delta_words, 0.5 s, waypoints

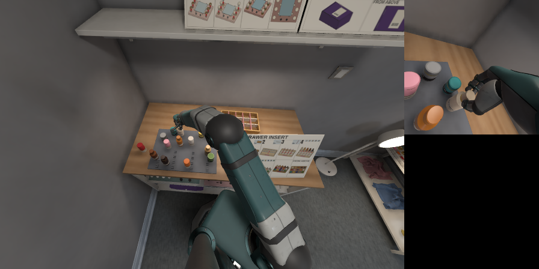R -149 734 516, 0 100 0, -50 0 86, 18, tips 15 29 124, 24 62 125, 6 63 125. Base. Head 35 58. Camera 850, 0 85 53, 100 0 0

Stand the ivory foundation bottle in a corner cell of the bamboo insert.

R right 58 up 74 away 31 cw 6 close 15t501515495i498491498m500492497 B500500500
